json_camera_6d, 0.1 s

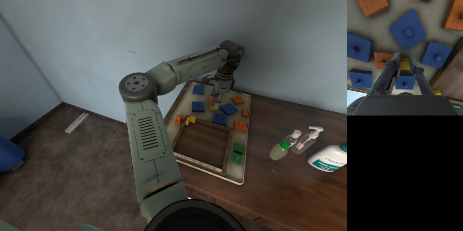R 202 -57 709, 0 69 72, -6 72 -69, 23. Base. Camera 516, 0 -69 -73
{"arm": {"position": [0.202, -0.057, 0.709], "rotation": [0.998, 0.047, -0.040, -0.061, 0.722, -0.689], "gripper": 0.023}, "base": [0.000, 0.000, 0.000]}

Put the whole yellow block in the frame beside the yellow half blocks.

{"arm": {"position": [0.200, -0.060, 0.702], "rotation": [0.998, 0.053, -0.046, -0.070, 0.722, -0.688], "gripper": 0.017}, "base": [0.000, 0.000, 0.000]}
